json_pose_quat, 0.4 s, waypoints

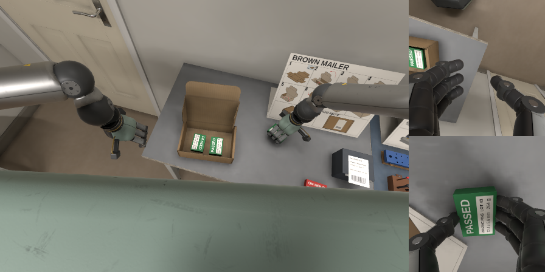R 511 -320 25, 8 8 -99, -69 72 0, 51, tips 0 -35 145, 23 34 146, 0 34 147, -23 34 147. L 370 266 206, 12 -1 -99, -1 100 -1, 40, tips 0 30 145, 23 -28 146, 0 -28 147, -23 -28 146. Base. Head 3 66. Camera 115 3 821, 41 2 -91, 5 -100 0
{"right": {"position": [0.511, -0.320, 0.025], "rotation": [0.051, -0.370, 0.927, 0.021], "gripper": 0.051, "thumb": [0.000, -0.035, 0.145], "index": [0.023, 0.034, 0.146], "middle": [0.000, 0.034, 0.147], "ring": [-0.023, 0.034, 0.147]}, "left": {"position": [0.370, 0.266, 0.206], "rotation": [0.059, -0.004, 0.998, -0.005], "gripper": 0.040, "thumb": [0.000, 0.030, 0.145], "index": [0.023, -0.028, 0.146], "middle": [0.000, -0.028, 0.147], "ring": [-0.023, -0.028, 0.146]}, "base": [0.000, 0.000, 0.000], "head": [0.054, 1.144]}

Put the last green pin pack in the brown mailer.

{"right": {"position": [0.511, -0.319, 0.072], "gripper": 0.036, "thumb": [0.000, -0.018, 0.141], "index": [0.023, 0.024, 0.145], "middle": [0.000, 0.023, 0.145], "ring": [-0.023, 0.024, 0.145]}, "head": [0.052, 1.141]}
